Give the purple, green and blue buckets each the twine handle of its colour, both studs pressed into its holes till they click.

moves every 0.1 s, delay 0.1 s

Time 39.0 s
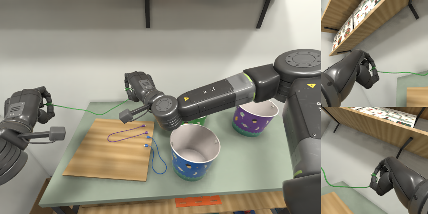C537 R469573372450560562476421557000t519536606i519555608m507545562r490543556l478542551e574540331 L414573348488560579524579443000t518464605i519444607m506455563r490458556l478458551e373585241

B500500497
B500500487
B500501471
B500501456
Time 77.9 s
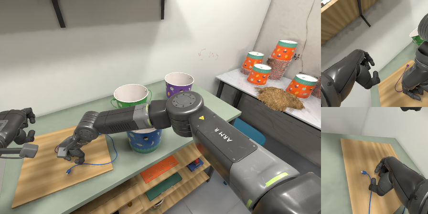C538 R417636342496599489406500534009t518530606i518565607m507544574r490540565l478539560e517566332 L397595341483582555515557419009t517470607i518436608m506457574r490460566l479461560e370587228

R521494547500533500500 L504552499470513509500e502489521
R521494548500534500500 L506549496470515508500e503488522
R520495549500534500500 L507547493470518508500e506491524
R519497545500532500500 L508543491471520506500
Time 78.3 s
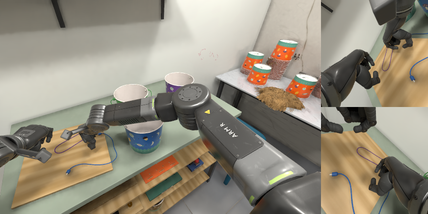C538 R424634361491599491430500572009t518530606i518565607m507544574r490540566l478539560e520563333 L397617340477595520494519402009t517470607i518436608m506457574r490460566l479461560e371583237

R516500536500526500500 L509537489473522504500
R512503525500518500500 L509530488476523503500
R507503513501510500500 L509523487478523501500
R503502505 L509519486479524499500
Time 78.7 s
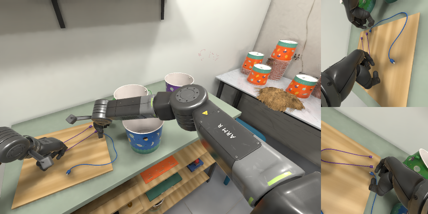C538 R430634376488599495460500592009t518530606i518565607m507544574r490540566l478539560e519563332 L400634335472596491466482408009t517470607i518436608m506457574r490460566l479461560e375582246

R501500500 L510515487480525497500
L509510489483525495500
L508505491485525493500
L508503491486525492500
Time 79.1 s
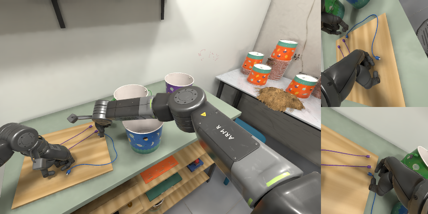C538 R431635377488599496464500593009t518530606i518565607m507544574r490540566l478539560e518564332 L403640330469592476438461432009t517470607i518436608m506457574r490460566l479461560e379582253

L508501492488526490500
L508497494491526488500
L507492498494525487500i499498501
L506487501497522487500
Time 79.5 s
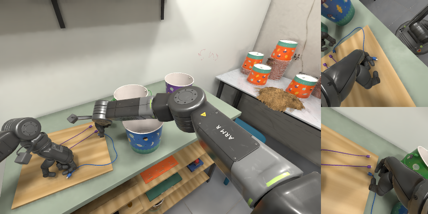C538 R431635377488599496464499593009t518530606i518565607m507544574r490540566l478539560e518564332 L406640327473592472414464465009t517470607i518437608m506457574r490460566l479461560e384583260

L506483504500520486500
L506480507502520485500
L506479510505520484500
L505481511507518485500
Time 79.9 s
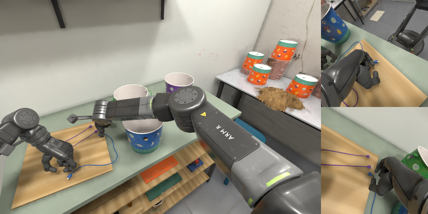C538 R431635377488599496464499593009t518530606i518565607m507544574r490540566l478539560e518564332 L408635329484596477402482493009t517470607i518436608m506457574r490460566l479461560e388581266

L504490510506513488500
L503503506504508492500
L502512503503504496500
L501514500
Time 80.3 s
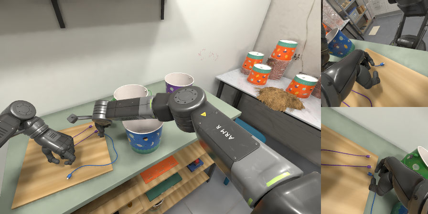C538 R431635377488599496464499593009t518530606i518565607m507544574r490540566l478539560e518564332 L410631333497599487401499512009t517470607i518436608m506457574r490460566l479461560e393580271

L501509500
L501504499
hold
hold
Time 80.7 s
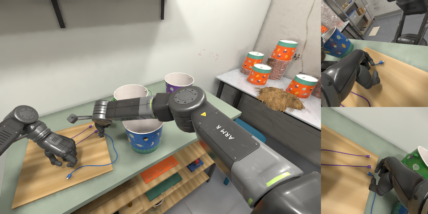C538 R431635377488599496463499593009t518530606i518565607m507544574r490540566l478539560e518564332 L410635334499599488401500513009t517470607i518436608m506457574r490460566l479461560e394582271

hold
R501499499
hold
L502498499
hold
L502498499
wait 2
R499501500500499500500 L503500497500501500500
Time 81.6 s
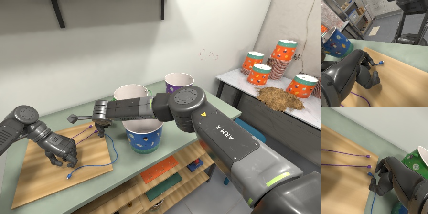C538 R431635377488599496463499593009t518530606i518565607m507544574r490540566l478539560e518564332 L410635334498599488401500513009t517470607i518436608m506457574r490460566l479461560e394582271

R497503501499498500500 L505502494500503500500
R495507503499497500500 L509505489500504500500e494503495
R495510504500497500500 L511507487500505500500
R496513502500498500500 L511508487500504500500
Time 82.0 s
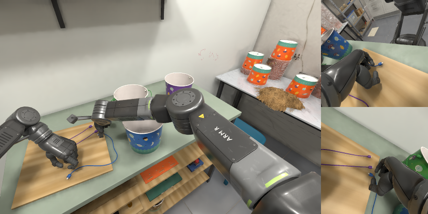C538 R429637378489599495461500592009t518530606i518565607m507544574r490540566l478539560e516566331 L412636332498599488401500516009t517470607i518436608m506457574r490460566l479461560e393583269

R497512500500499500500 L510509490500504500500
R500510500e493506496 L506510493
R501507500t500503500i500498500 L503511496t500497500i500503500
Rt500505500i501496501 L501508499t500495500i501505500
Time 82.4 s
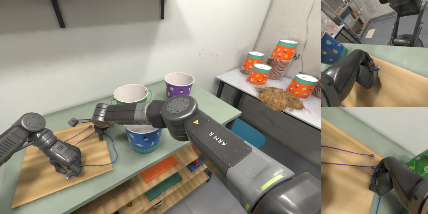C538 R428642379489599494459501591009t518530606i518565607m507544574r490540566l478539560e513569329 L415640328497599488402500521009t517470607i518436608m506457574r490460566l479461560e391586267

L501504500i501505500
Ri501495500 Li501505500
Ri500495500 L501500499i500505500
Rt500501500i500495500 Lt500501500i500501500
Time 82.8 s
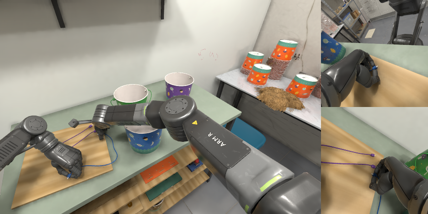C538 R428643379489599495459501591003t518534606i519560608m507544574r490540566l478539560e512569329 L415643328497599488402500521002t518466607i519441608m506457574r490460566l479461560e392587267

Rt500500499i500498499 Lt501496497i501505497m500500499r500500499l500500499
R501497499t501507495i502493495m500500498r500501498l501500498 L501497499t501489493i502511493m500500497r500500497l500500497
R501492499t502514492i503487492m500500497r500500497 L501493499t502485491i503515490l501500497
R501481500t502515491i503486491m500500497l501500497 L501484499501498499500i503513492m500500497r500500497
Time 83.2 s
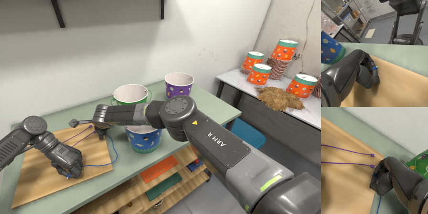C538 R428643379489599494459501591001t518535606i519557607m507544574r490540566l479539559e512569329 L415643328497599488402500521000t518465605i519443607m506457573r490460565l479461559e392587267

R502471500t502516492i503485492m500500497r500500497 L501478499502494497500t502484492i503515492m500500497r500500497l501499497
R502458498m500500497r500500497l501500497 L502471499505487495500m500500497
R504448497501499501500m500500497r500500497e512468507 L503469499508480492500t502485492i503515491m500500497r500500497
R511442493505499503500i503485491m500500497r500500497l500500498 L503466498510474490500m500500497r500500497l500500498
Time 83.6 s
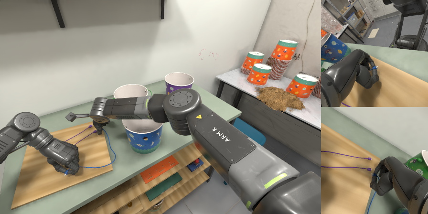C538 R428633379489599495459500591000t518536605i519556607m507544570r490540562l479539556e515564330 L416635328502600491401503513000t518464605i519444607m507456569r490460561l479460555e387586263

R521445489509500505500m500500497r500500497l500500498 L503466497511471489500
R533450483514500507500 L504465498512470488500i503515490m500500497r500499498l500500498e475504454
R541457479517499509500m500500497r500501498l500501498 L505467498512472488500
R547460475519499511500 L505467499512472488500
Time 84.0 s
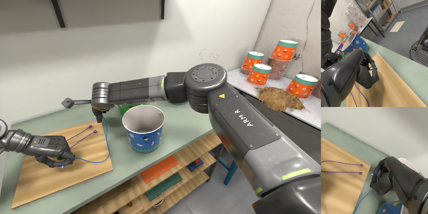C538 R435611376483598506460487591000t518536605i519556607m507544566r490540559l479539553e530548335 L417622328516598510404518477000t517464605i519444607m507456566r491460558l479460553e377587246

R549460473520499512500 L504467499512470488500m500499498r499499499l500499499
R550459472522499513500i503485490m500501498r499501499l500501499 L504466499512469488500
R549459472522499512500e555496494 L504466498512469488500
R545462475520499511500 L504468498511472489500r500499499l500499499
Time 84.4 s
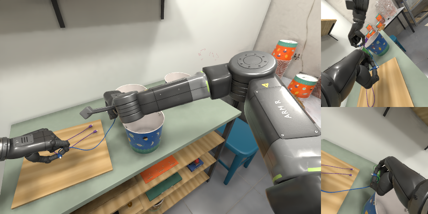C538 R453595366468589533463456582000t518536605i519556607m507544563r490541557l479540552e554543336 L419609329522592533425538446000t517464605i519444607m507456563r490459557l479459552e370587229

R540466478518500510500r500501499l500501499 L504472498510476490500
R537471481516500509500 L505475499510478491500
R532475484514500508500e533504490 L506474499510478491500e504513488
R527479487511500506500 L506473499510477491500e514536496
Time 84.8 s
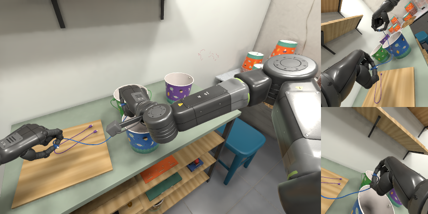C537 R468580358456572554470432567000t518536605i519556607m507545562r490542556l478542551e572543333 L419597330519583553453555431000t518464605i519444607m507455563r490458556l478458551e367585218

R521483489509500505500 L505473499510476490500e526554505
R513489493506500503500 L503470499511472489500e536562516
R506495497 L502468499511470489500
R502499500501500500500 L503468500511470488500
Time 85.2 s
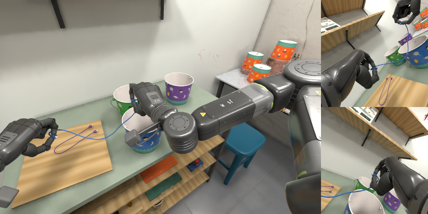C537 R476573354451561562476422558000t518536605i519556607m507545562r490542556l478542551e580544330 L421586330510572569485569429000t518464605i519444607m507455563r490458556l478458551e375602219

L503472500510473490500
R500500500 L502479499508479492500
L501486499505486495500
L501494500
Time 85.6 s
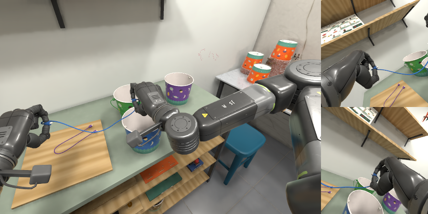C537 R477573354451561562476422557000t518536605i519556607m507545562r490542556l478542551e581544329 L421574329493561579519578441000t518464605i519444607m507455563r490458556l478458551e392618233

hold
hold
hold
L500499499
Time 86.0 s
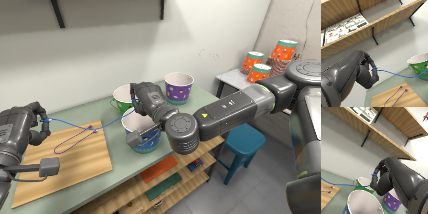C537 R477573354451561562476422557000t518536605i519556607m507545562r490542556l478542551e581544329 L422573330490560579524579443000t518464605i519444607m507455563r490458556l478458551e395619236

hold
hold
R499499499 L499500500
hold
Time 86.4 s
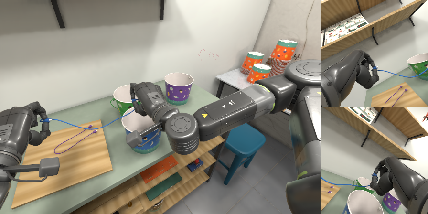C537 R477573354451561562476422557000t518536605i519556607m507545562r490542556l478542551e581544329 L422573330490560579524579443000t518464605i519444607m507455563r490458556l478458551e395619236

hold
hold
L500499499
hold
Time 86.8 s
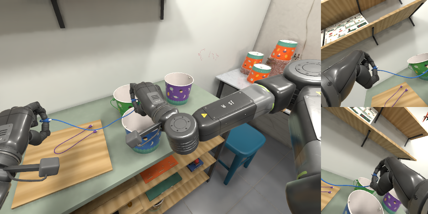C537 R477573354451561562476422557000t518536605i519556607m507545562r490542556l478542551e580544330 L421573330490560579524579443000t518464605i519444607m507455563r490458556l478458551e395619236

B500501498
B498503486
B496507468
B493511451
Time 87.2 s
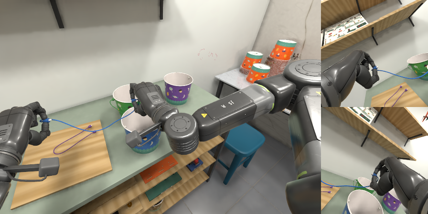C538 R477573354451561562476422557000t518536605i519556607m507545562r490542556l478542551e580544329 L421573330490560579524579443000t518464605i519444607m507455563r490458556l478458551e395619235

B493512447
B493510451
B496507468
hold
